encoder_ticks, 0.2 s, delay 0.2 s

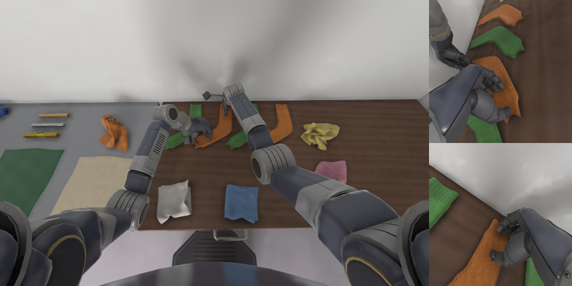R joints -15 54 -2 29 -11 -48 23, 709 -56 825, 0 1 -100, 100 -2 0, 40, tips 15 19 125, 21 74 125, 4 74 125, -13 75 122, -28 77 109. L joints 8 29 -23 72 38 -73 -48, 535 55 824, -1 0 -100, -50 87 0, 40, tips 15 -19 125, 21 -74 125, 4 -74 125, -13 -75 122, -28 -77 109. Torso joints 622. Base. Head 0 57. Camera 104 0 1470, 54 0 -84, 0 -100 0
1882,2662,2020,2380,1917,1502,2311,40,15,19,125,21,74,125,4,74,125,-13,75,122,-28,77,109,2140,2374,1785,2862,2482,1221,1498,40,15,-19,125,21,-74,125,4,-74,125,-13,-75,122,-28,-77,109,622,0,0,2048,2047,2701

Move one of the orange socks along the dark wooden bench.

1882,2663,2019,2370,1916,1510,2314,41,15,19,124,21,74,125,4,74,126,-13,75,122,-28,76,109,2140,2373,1786,2858,2482,1224,1495,40,15,-19,125,21,-74,125,4,-74,125,-13,-75,122,-28,-77,109,622,0,0,2048,2047,2701
